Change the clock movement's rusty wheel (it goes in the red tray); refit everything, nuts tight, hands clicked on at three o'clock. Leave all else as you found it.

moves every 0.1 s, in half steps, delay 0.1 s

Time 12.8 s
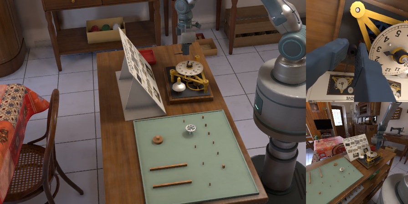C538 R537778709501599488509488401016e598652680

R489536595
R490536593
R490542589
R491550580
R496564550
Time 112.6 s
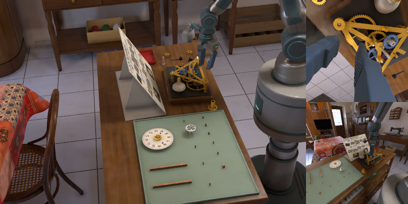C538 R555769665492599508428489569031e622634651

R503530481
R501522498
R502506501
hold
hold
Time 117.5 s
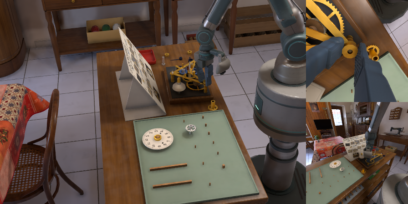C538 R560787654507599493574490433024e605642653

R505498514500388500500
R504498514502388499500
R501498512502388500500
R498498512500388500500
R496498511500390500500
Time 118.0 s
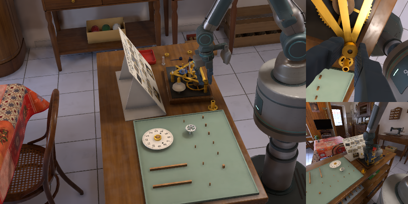C538 R561787657509599504592490538024e604642651

R494498508500398500500
R494498506500412500500
R494498503500440500500
R498498501500472500500
hold
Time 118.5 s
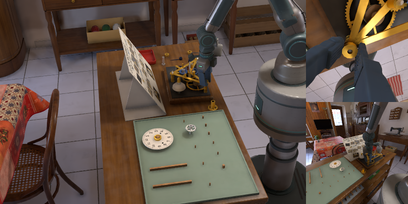C538 R560787659506599509549490587024e605641650

hold
R501498497501500502510
R501498497501500502507
hold
R501498497
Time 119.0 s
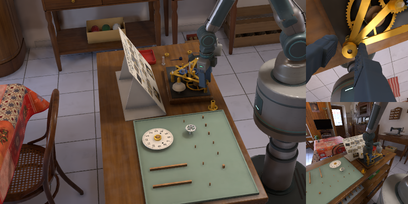C538 R560787659505599509549490587031e605641650

R501498497500506500500
R506494499500530500500
R512492500500560500500
R514492495500586500500
R512496489500604500500
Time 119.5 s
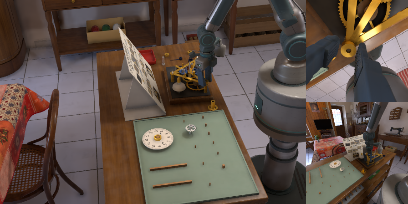C538 R561786659508599507578490562031e606641651

R510498485500610500500
R508498484500612500500
R502498484500612500500
R499498484498610500500
R496498485498610500500
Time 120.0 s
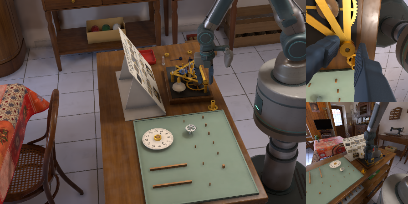C538 R562786655510599498596490475031e606641652

R493498486500612500500
R491498489500612500500
R489498491500610500500
R486498496500610500500
R486498497500612500500
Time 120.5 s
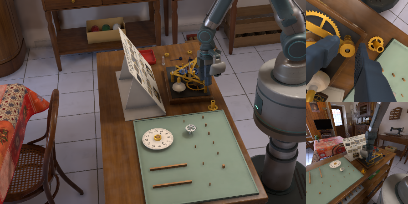C538 R559786652503599490528490405031e606641653

R486498501500612502500
R486498504500610502500
R487498507500610500500
R488496508500610500500
R491496512501610502500
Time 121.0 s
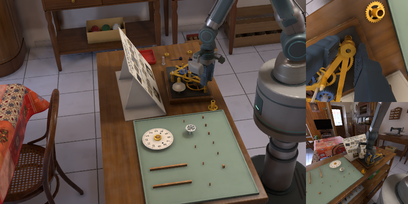C538 R555786653493600493426490434031e607640652

R494498513501608501500
R496498514500604500500
R501498515500602500500
R504498515502602500500
R507498514502602500500
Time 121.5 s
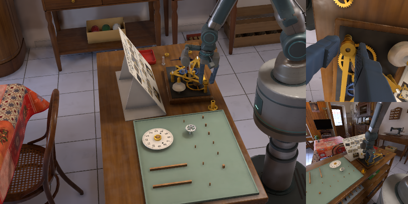C538 R554786657490600502403490523031e608640651

R509500510500596502500
R511504506501584502500
R511504502500560500469
R506502500500530500500
hold
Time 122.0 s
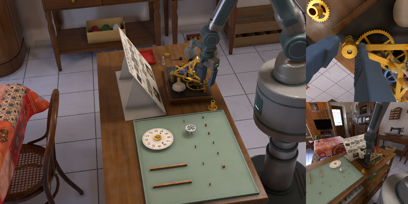C538 R556787659493599507435490575031e607640651

R503498500
hold
hold
R501498498500484500500
R501498496500456500500
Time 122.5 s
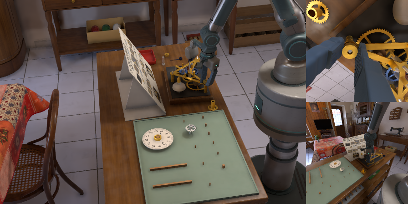C538 R556787658493599507432490573023e607640650

R500498492500428500500
R499498490501410502500
R500496488500402500500
R502496488500398500500
R503496487500396502500
